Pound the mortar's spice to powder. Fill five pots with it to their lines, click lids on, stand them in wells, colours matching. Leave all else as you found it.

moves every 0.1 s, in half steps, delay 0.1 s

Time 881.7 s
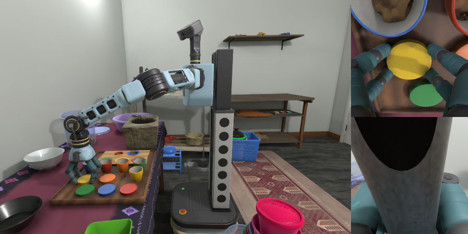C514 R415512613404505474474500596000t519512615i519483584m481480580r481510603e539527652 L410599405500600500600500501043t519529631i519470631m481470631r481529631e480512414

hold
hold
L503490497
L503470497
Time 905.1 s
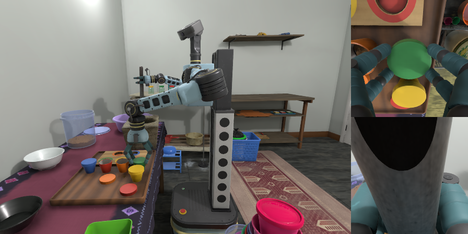C514 R415512613404505474474500596000t519512615i519483584m481480580r481510603e539527652 L460589424500600500600500501044t520530630i519469631m481470631r481530631e530513400

Lt500504500i500496500m500496500r500504500
Lt499507500i500493499m500493500r500507500
Lt499508501i500493500m500493500r500507500
L501500497t499505500i500496500m500495500r500505500
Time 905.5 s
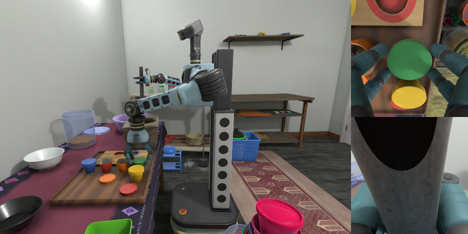C514 R415512613404505474474500596000t519512615i519483584m481480580r481510603e539527652 L460590424500600500600500501056t519536631i519464631m481464631r481536631e530513400

Lt500502500m500498500r500502500
hold
hold
L501482496
L494450494500502500500
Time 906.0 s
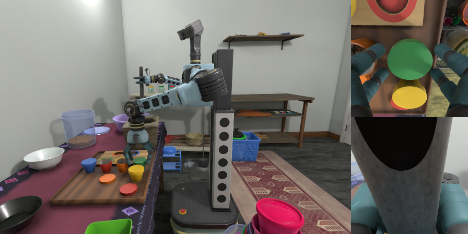C514 R415512613404505474474500596000t519512615i519483584m481480580r481510603e539527652 L460589424500600500600500501060t519538631i519462631m481462631r481538631e530513400

L472438479500506500500
L440454458500512500500
L412478442500516500500
L396494433500520500500
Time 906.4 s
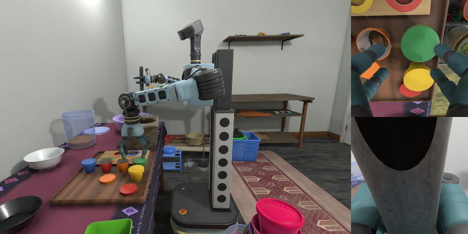C514 R416512613404505474474500596000t519512615i519483584m481480580r481510603e539527652 L452582418500600501600500496060t519538631i519462631m481462631r481538631e525512400

L393500429499520503500
L396502433499518503500
L420500446499514503500
L451500465
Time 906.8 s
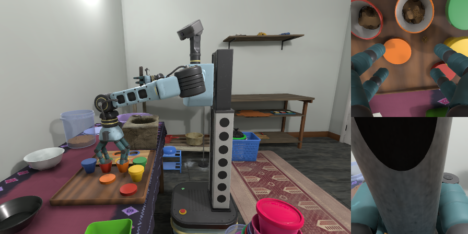C514 R415512613404505474474500596000t519512615i519483584m481480580r481510603e539527652 L435582408501600501599499486060t519538631i519462631m481462631r481538631e509509401

hold
L496500493499502503500
hold
hold
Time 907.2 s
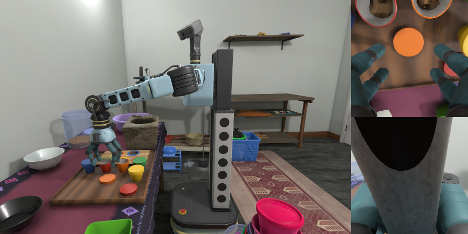C514 R415512613404505474474500596000t519512615i519483584m481480580r481510603e539527652 L432582406500600500599500484060t519538631i519462631m481462631r481538631e507509402

L502522499
L502544499
L504562499
L504566499e475502506
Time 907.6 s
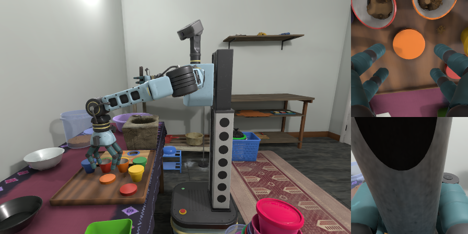C514 R415512613404505474474500596000t519512615i519483584m481480580r481510603e539527652 L431587406500600500599500483060t519538631i519462631m481462631r481538631e505510402

L504568499e473504507
L504564499e473502507
L504546499
hold
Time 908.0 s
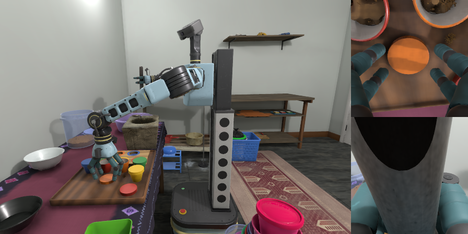C514 R415512613404505474474500596000t519512615i519483584m481480580r481510603e539527652 L432598406500600500599500483060t519538631i519462631m481462631r481538631e501510403

hold
hold
hold
Lt499488500i500512500m500512500r500488500
hold
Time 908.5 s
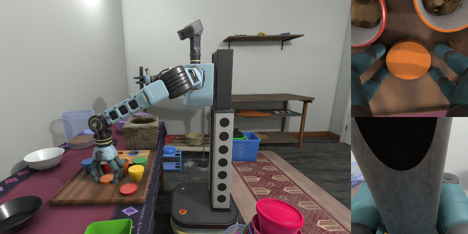C514 R415512613404505474474500596000t519512615i519483584m481480580r481510603e539527652 L432599406500600500599500484057t519536631i519463631m481464631r481536631e501510403

Lt500488500i500512500m500512500r500488500
Lt500500501i500501500m500501500r500495500
Lt500497499i500506499m500506499r500496499
Lt500494499i500511498m500512498r500491498
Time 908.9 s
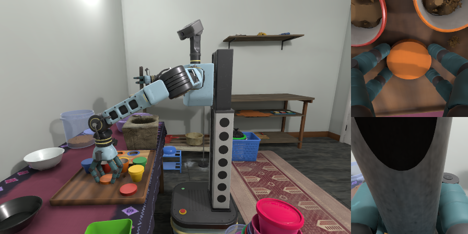C514 R415512613404505474474500596000t519512615i519483584m481480580r481510603e539527652 L432599406500600500599500484046t519530631i519468631m481468631r481530631e501510403

Lt500491498i500515497m500516497r500487497
Lm500515497
Lm500514497
hold
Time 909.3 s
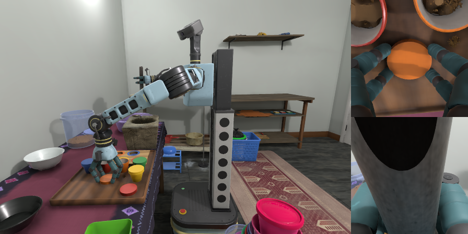C514 R415512613404505474474500596000t519512615i519483584m481480580r481510603e539527652 L432599406500600500599500484044t519530631i519470631m481470631r481530631e501510403

hold
hold
L501490497
L501470497
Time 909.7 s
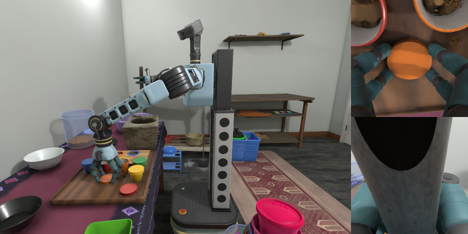C514 R415512613404505474474500596000t519512615i519483584m481480580r481510603e539527652 L432599406500600500599500484044t519530631i519470631m481470631r481530631e501510403

L502442499
L504416499
L506412504500506500500
L509426510500518500500
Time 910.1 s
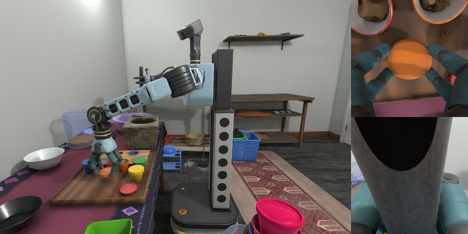C514 R415512613404505474474500596000t519512615i519483584m481480580r481510603e539527652 L432587406499600500599501483044t519530631i519470631m481470631r481530631e505509402

L514450518500530500500
L518472524500538500500
L519484527500542500500
L520490529499546498500
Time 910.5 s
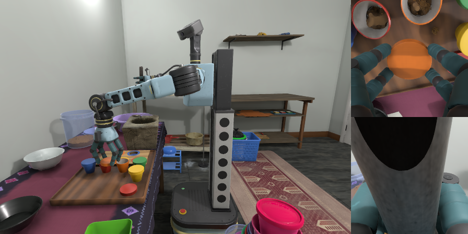C514 R415512613404505474474500596000t519512615i519483584m481480580r481510603e539527652 L434581410499600500593501465044t519530631i519470631m481470631r481530631e509509401

L521492531501546497500
L521492531502546499500
L522492529502546499500
L522492529500546500500
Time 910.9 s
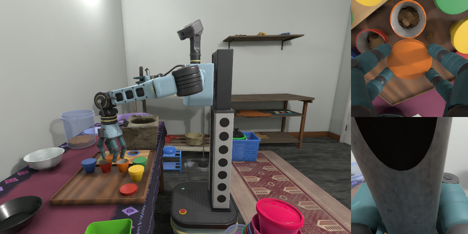C514 R415512613404505474474500596000t519512615i519483584m481480580r481510603e539527652 L437580415500600500581500441044t519530631i519470631m481470631r481530631e511509401

L522492529500548500500
L522492531500548500500
L521492531502548499500
L521492531502546499500
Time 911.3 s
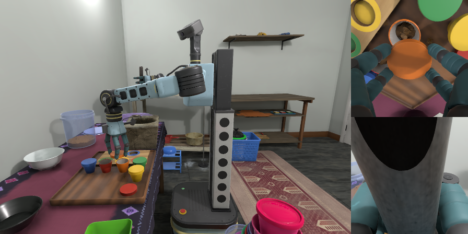C514 R415512613404505474474500596000t519512615i519483584m481480580r481510603e539527652 L440579420500600500562500421044t519530631i519470631m481470631r481530631e513510401

L518494524502538499500
hold
L508498504500510500500
hold
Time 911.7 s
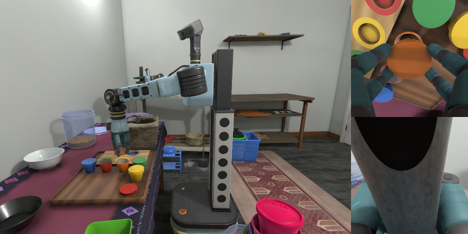C514 R415512613404505474474500596000t519512615i519483584m481480580r481510603e539527652 L442578423500600500548500412044t519530631i519470631m481470631r481530631e514510400

hold
hold
L502526499
L501550502
L503558501
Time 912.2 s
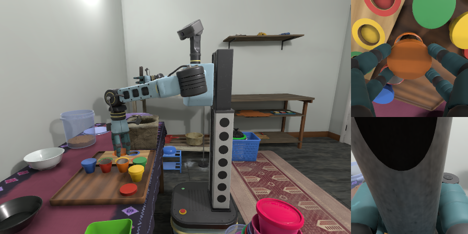C514 R415512613404505474474500596000t519512615i519483584m481480580r481510603e539527652 L442581424500600500548500412044t519530631i519470631m481470631r481530631e513510401

L502548499
L504536499
L504528499t500491498i500512497m500512497r500487497
L503522497t500496500i500504500m500503500r500496500
